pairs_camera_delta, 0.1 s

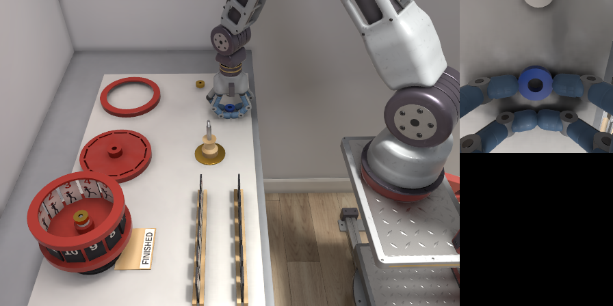R 1 -113 1210, 0 69 72, 100 -4 4, 27, tips 18 -22 131, 18 21 131, -18 7 131, -18 -6 131. Base. Camera 807, 0 -70 -72

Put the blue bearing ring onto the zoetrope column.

position x=+0 y=-3 z=-3 grip=-17 thumb thumb_x=+0 thumb_y=+7 thumb_z=-2 index index_x=+0 index_y=-7 index_z=-2 middle middle_x=+0 middle_y=-5 middle_z=-3 ring ring_x=+0 ring_y=+5 ring_z=-3 | base forward=+0 left=+0 turn_left=+0.0
